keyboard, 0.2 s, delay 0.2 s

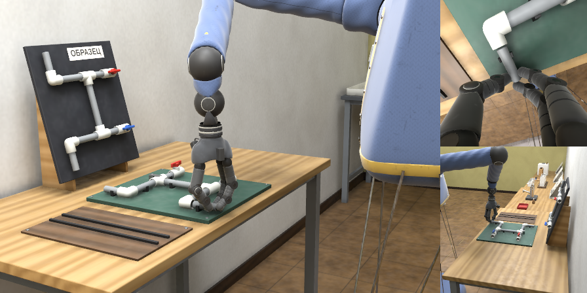R -22 480 1481, 3 100 -1, 84 -2 55, 7, tips 0 -16 176, 15 17 179, -15 9 175. Base. Camera 514, 0 22 98, 100 1 0

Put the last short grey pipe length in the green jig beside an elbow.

> a4 r1 w2 x7
